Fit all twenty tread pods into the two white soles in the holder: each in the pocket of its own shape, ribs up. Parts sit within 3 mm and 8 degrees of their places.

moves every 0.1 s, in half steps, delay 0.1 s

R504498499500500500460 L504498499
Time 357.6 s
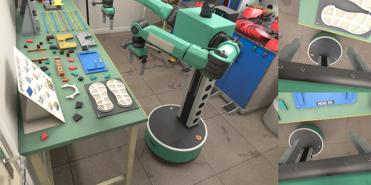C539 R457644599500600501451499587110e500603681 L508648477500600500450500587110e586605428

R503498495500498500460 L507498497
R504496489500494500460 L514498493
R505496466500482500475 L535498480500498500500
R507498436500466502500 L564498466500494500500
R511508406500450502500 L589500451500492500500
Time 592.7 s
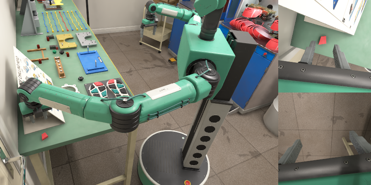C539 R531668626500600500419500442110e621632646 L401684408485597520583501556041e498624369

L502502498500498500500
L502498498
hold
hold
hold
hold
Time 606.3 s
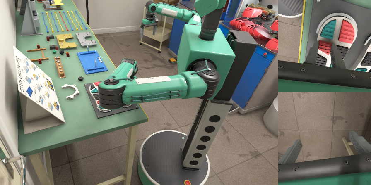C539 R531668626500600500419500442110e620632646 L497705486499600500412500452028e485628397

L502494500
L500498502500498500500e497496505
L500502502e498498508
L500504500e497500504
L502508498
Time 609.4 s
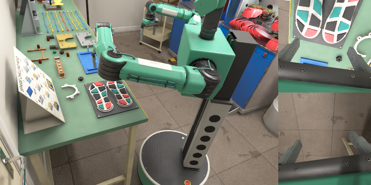C539 R532668626500600500419500442110e621632646 L462667507501600500413500450110e483608417

hold
hold
hold
hold
hold
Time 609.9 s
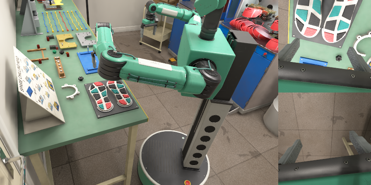C539 R532668626500600500419500442110e621632646 L461667507500600500413500450110e483608417

hold
hold
hold
hold
hold
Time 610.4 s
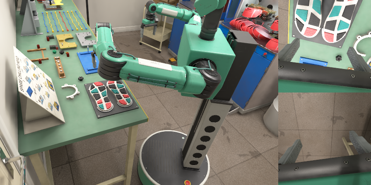C539 R532668626500600500419500442110e621632646 L461667507500600500413500450110e483608417

done
